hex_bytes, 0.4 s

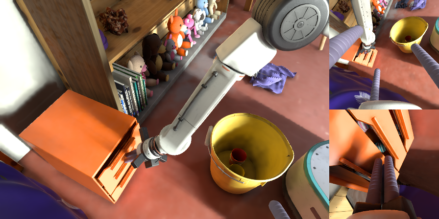R -151 704 326, -69 72 9, 71 69 -9, 8. L 169 382 43, -6 44 89, 97 23 -5, 116. Camera 940, -2 79 62, 100 3 0

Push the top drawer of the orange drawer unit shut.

81F7CE831800800800FF9800800800800800800000
